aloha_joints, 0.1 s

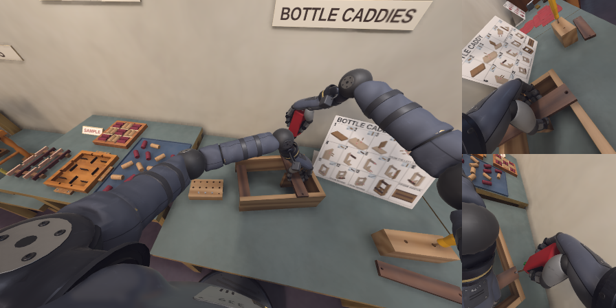R joints 87 20 -77 59 96 -65 -25, 677 -45 283, 0 1 -100, 49 87 1, 36, tips 15 21 124, 21 73 125, 4 71 125, -12 70 122, -27 68 109. L joints 61 7 -68 70 68 -62 -12, 558 -106 114, -8 -1 -100, -38 92 2, 40, tips 15 -19 124, 21 -74 126, 4 -74 126, -13 -74 122, -28 -69 109. Torso joints 742. Base. Head 20 47. Camera 123 27 653, 64 23 -73, 34 -94 0
[1.066, 0.117, -1.184, 1.229, 1.187, -1.077, -0.208, 0.41, 0.015, -0.019, 0.124, 0.021, -0.074, 0.126, 0.004, -0.074, 0.126, -0.013, -0.074, 0.122, -0.028, -0.069, 0.109, 1.520, 0.347, -1.337, 1.030, 1.682, -1.132, -0.437, 0.37, 0.015, 0.021, 0.124, 0.021, 0.073, 0.125, 0.004, 0.071, 0.125, -0.012, 0.070, 0.122, -0.027, 0.068, 0.109, 0.742, 0.000, 0.000, 0.000, 0.346, 0.820]

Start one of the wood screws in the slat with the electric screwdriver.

[1.068, 0.113, -1.184, 1.218, 1.190, -1.078, -0.214, 0.26, 0.015, -0.039, 0.119, 0.021, -0.064, 0.123, 0.004, -0.067, 0.124, -0.012, -0.072, 0.121, -0.027, -0.069, 0.109, 1.510, 0.350, -1.341, 1.032, 1.675, -1.120, -0.431, 0.22, 0.017, 0.056, 0.112, 0.020, 0.052, 0.120, 0.005, 0.060, 0.120, -0.012, 0.065, 0.120, -0.027, 0.069, 0.109, 0.741, 0.000, 0.000, 0.000, 0.346, 0.820]
